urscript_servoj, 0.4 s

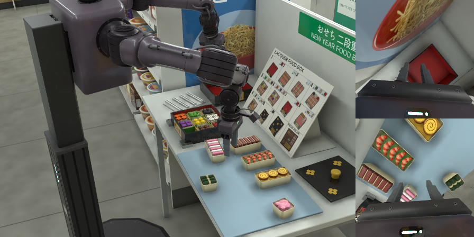R joints 90 65 -119 111 -63 -10 9, 387 -303 97, 0 0 -100, -82 -57 0, 61. L joints 87 23 -102 45 -68 -9 -32, 697 279 175, 26 19 -95, 57 -82 -1, 30. Torso joints 783. Base. Camera -360 -1399 980, 39 78 -50, 88 -48 -6
servoj([1.5625, 1.1406, -2.0685, 1.9452, -1.0964, -0.1814, 0.1539]) # right
rq_move(114) # right
servoj([1.5108, 0.3982, -1.7751, 0.7853, -1.1929, -0.1641, -0.5671]) # left
rq_move(185) # left
set_torso([0.783])
set_base([0.000, 0.000, 0.0000])

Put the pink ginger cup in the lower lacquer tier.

servoj([1.5737, 1.3368, -2.0666, 1.8181, -1.0918, -0.1169, 0.0515]) # right
servoj([1.5120, 0.3975, -1.7751, 0.7840, -1.1943, -0.1633, -0.5676]) # left
set_torso([0.782])
set_base([0.000, 0.000, 0.0002])
